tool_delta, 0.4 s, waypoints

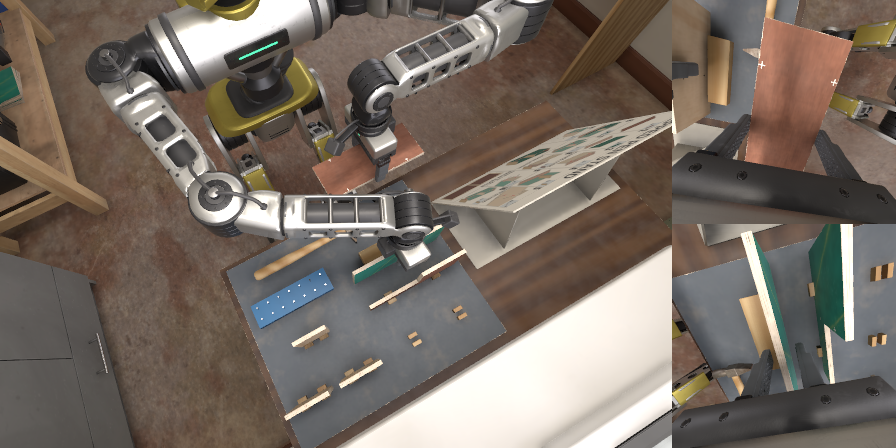R 85 709 195, -1 100 0, 47 0 -88, 32. L 30 631 377, 0 100 0, -47 0 88, 86. Base. Camera 806, -6 94 34, 100 6 0

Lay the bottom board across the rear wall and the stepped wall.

R500499487500499500499 L500500500500500500490 B500500500
